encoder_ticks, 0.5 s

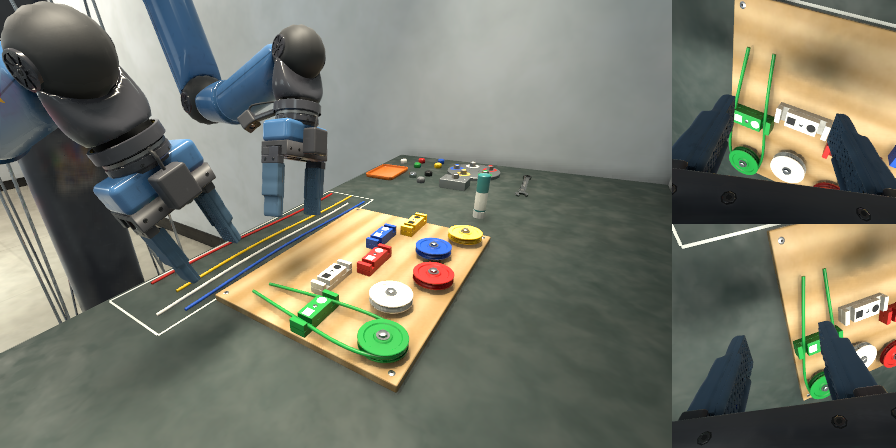R joints -11 21 87 18 -98 13, 572 -54 124, 11 33 -94, -6 94 32, 57. L joints -6 17 93 17 -99 15, 562 100 125, 15 -31 -94, -6 94 -32, 79. Torso joints 732. Camera 920 -237 319, -58 70 -42, 78 62 -4
1926,2285,3042,2250,935,2191,57,1982,2241,3108,2247,920,2219,79,732

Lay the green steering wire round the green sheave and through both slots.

1928,2282,3067,2239,919,2192,94,1986,2239,3129,2238,905,2221,94,732
